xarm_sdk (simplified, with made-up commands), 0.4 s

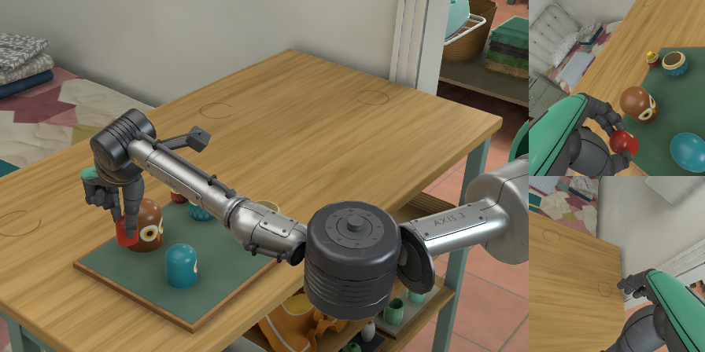R 593 16 355, 0 0 -100, 100 0 0, 96, tips 15 -12 123, 21 106 124, 4 106 125, -13 107 122, -28 104 102. L 452 638 107, 0 0 -100, -100 8 0, 24, tips 15 -28 124, 24 -67 125, 6 -67 125, -10 -40 61, -20 -39 56. Camera -470 881 753, 77 -39 -52, -44 -90 3
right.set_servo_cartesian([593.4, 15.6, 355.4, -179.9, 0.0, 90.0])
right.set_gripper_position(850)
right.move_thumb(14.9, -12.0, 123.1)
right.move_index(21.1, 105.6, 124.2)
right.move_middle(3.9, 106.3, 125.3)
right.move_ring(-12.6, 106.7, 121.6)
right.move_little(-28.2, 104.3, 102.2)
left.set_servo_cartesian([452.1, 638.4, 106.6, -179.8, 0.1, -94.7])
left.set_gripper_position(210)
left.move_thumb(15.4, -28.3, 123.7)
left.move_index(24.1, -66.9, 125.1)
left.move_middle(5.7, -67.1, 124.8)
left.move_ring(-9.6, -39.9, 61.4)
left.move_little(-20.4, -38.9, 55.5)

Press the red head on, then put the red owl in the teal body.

right.set_servo_cartesian([593.7, 15.4, 355.1, -179.9, 0.0, 90.0])
left.set_servo_cartesian([519.1, 580.3, 134.0, -180.0, 0.1, -94.7])
left.set_gripper_position(77)
left.move_thumb(18.4, -57.4, 112.8)
left.move_index(21.3, -51.8, 120.0)
left.move_middle(5.6, -52.1, 118.8)
left.move_ring(-9.5, -40.8, 56.8)
left.move_little(-20.9, -39.9, 52.4)
